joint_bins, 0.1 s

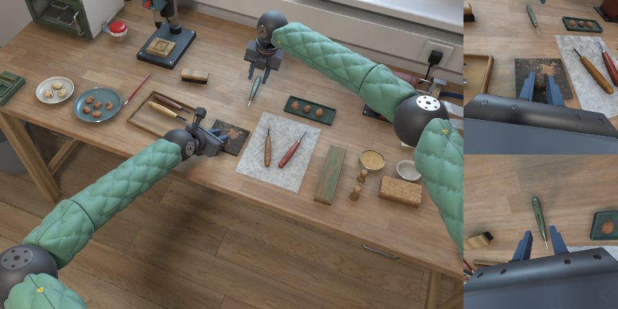R joints 83 22 -88 42 -89 78 -122, 1092 -256 61, 8 11 -99, -63 -77 -14, 35. L joints 81 28 -102 82 101 -19 159, 941 -68 25, 37 -74 -57, -89 -45 0, 23. Torso joints 586. Camera 167 241 1075, 54 -24 -81, -38 -92 2

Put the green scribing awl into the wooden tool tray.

128 128 128 128 128 128 128 82 128 128 128 128 128 128 128 49 128
